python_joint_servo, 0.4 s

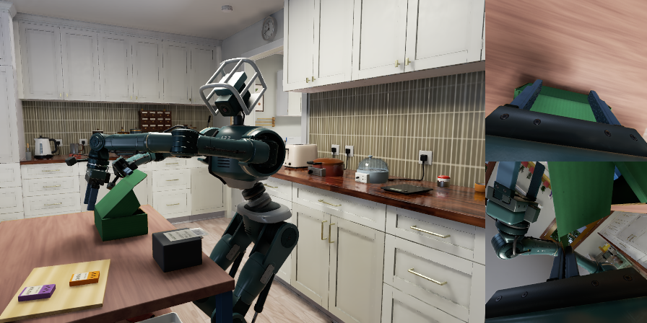R joints 79 55 -90 101 0 44 24, 458 -64 183, 0 100 0, -58 0 -81, 2. L joints 99 5 -98 56 -89 80 52, 614 19 105, 23 -1 -97, 1 -100 1, 88. Torso joints 313. Base. Camera 717 1204 364, -50 -86 -11, -86 51 0
right.servo_j([1.373, 0.967, -1.572, 1.765, 0.000, 0.775, 0.420])
right.gripper.move(0.002)
left.servo_j([1.723, 0.095, -1.712, 0.981, -1.551, 1.393, 0.899])
left.gripper.move(0.088)
torso.move(0.313)
base.move(0.000, 0.000, 0.000)

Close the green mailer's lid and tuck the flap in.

right.servo_j([1.374, 0.967, -1.573, 1.768, -0.009, 0.771, 0.414])
right.gripper.move(0.001)
left.servo_j([1.665, 0.000, -1.734, 0.920, -1.581, 1.346, 0.941])
left.gripper.move(0.110)
